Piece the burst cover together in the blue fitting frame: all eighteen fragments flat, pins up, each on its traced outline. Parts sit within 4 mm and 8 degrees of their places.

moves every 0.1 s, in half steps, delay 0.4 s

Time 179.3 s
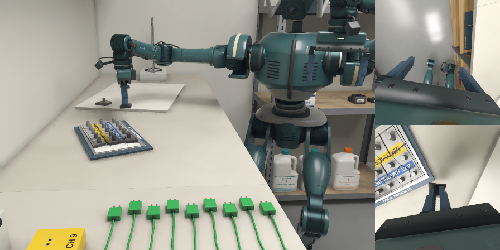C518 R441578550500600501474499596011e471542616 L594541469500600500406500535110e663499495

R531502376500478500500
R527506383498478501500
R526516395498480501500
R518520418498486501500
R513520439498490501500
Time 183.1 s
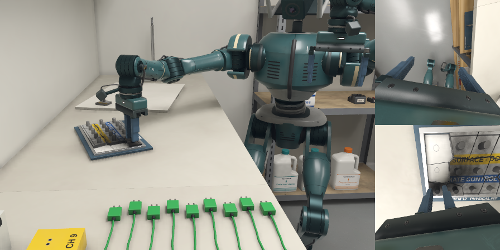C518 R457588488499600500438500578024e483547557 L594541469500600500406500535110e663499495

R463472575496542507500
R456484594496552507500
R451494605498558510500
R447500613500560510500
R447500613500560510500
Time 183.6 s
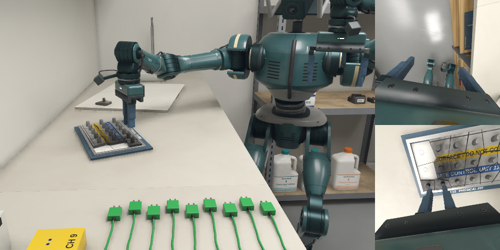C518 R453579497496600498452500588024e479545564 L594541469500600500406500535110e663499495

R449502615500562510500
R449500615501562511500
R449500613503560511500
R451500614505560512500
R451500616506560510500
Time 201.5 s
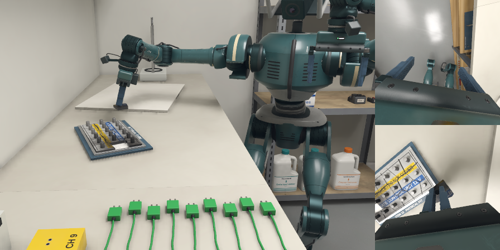C518 R436577545473596498491499600011e472542619 L594541469500600500406500535110e663499495

R522502369
R520508377500498502500
R517514391
R513520413
R510520436
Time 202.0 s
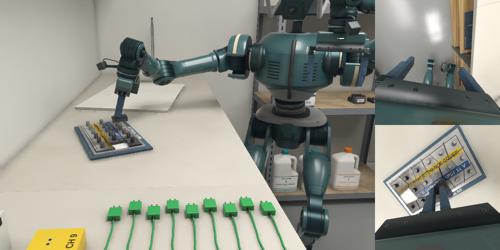C518 R442577509473596498490499599011e473553580 L594541469500600500406500535110e663499495

R504516460
R502512476
R500520490500498500500
R499526498
R500520500
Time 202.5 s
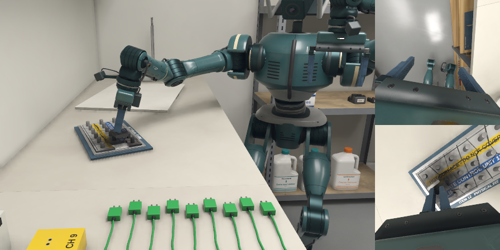C518 R447581485473596498489499599011e485549555 L594541469500600500406500535110e663499495

hold
hold
hold
hold
R500502500
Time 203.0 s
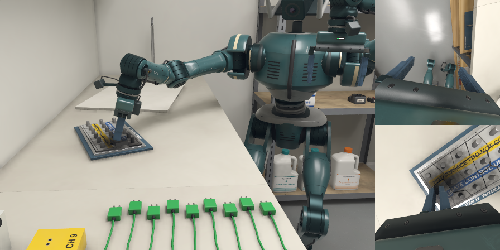C518 R447586483473596498489499599011e487550552 L594541469500600500406500535110e663499495

R500508500
R500510500
R500510500
R500510500
R500510500
R500508500
R500506500
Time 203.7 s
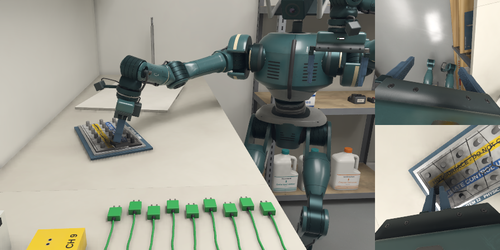C518 R447588483473596498489499599011e487551553 L594541469500600500406500535110e663499495

R500504500
hold
hold
R500502500500500500513
hold
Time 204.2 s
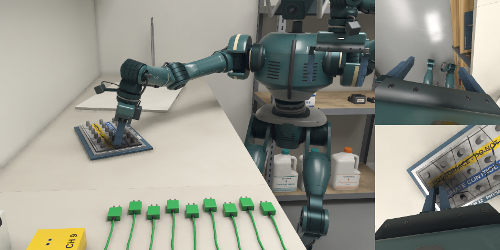C518 R447590483473596498489499599011e487552553 L594541469500600500406500535110e663499495

hold
hold
hold
hold
R500490500
R500478500
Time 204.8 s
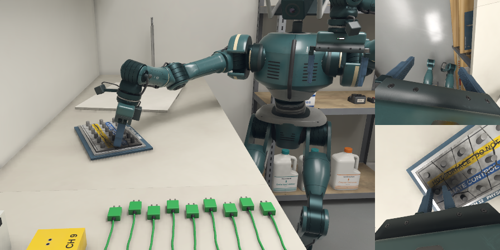C518 R447590483473596498489499599024e486552553 L594541469500600500406500535110e663499495

R500470500
R502466500500500500540
R500458508500500500540
R497450520500500500540
R492438541499500498540
R489428559499500498540e465478549
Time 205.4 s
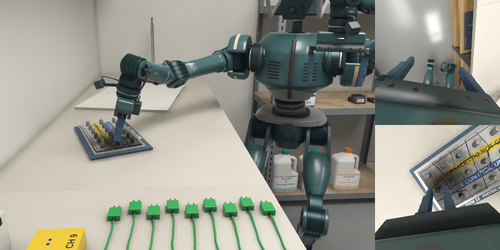C518 R447585483473596498489499599024e486550553 L594541469500600500406500535110e663499495

R485424577500502500540e460472562
R485424587500500500540e456460578
R483430593500500498538e460450587 Le500502500
R483432595e469446591
R485442587e479454583
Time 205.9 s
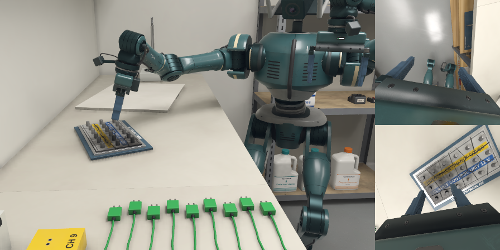C518 R445569493473596497489500599068e481545559 L594541469500600500406500535110e663499495

R488454573500500498500e487464567
R489466559e492480548
R493472546e496490534
R494482532
R495488519
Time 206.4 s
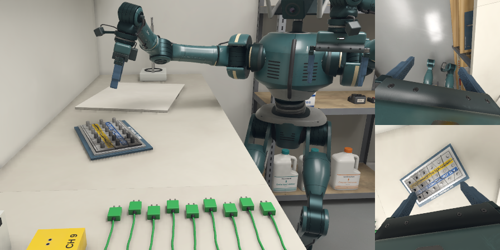C518 R441551517474596497489500599110e472533582 L594541469500600500406500535110e663499495

R498494510
hold
R500500500
hold
hold
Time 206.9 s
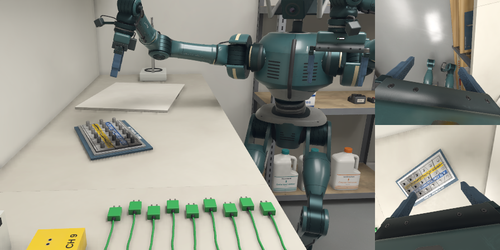C518 R439545527474597497489500599110e471530591 L594541469500600500406500535110e663499495

hold
hold
hold
hold
hold
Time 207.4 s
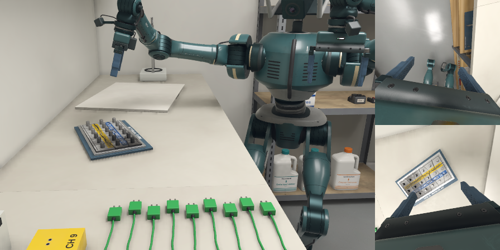C518 R439545527474597497489500599110e471530591 L594541469500600500406500535110e663499495

hold
hold
hold
hold
hold
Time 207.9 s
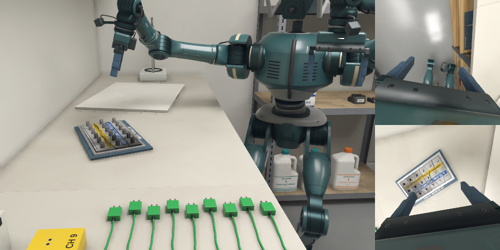C518 R439545527474597497489500599110e471530591 L594541469500600500406500535110e663499495

done
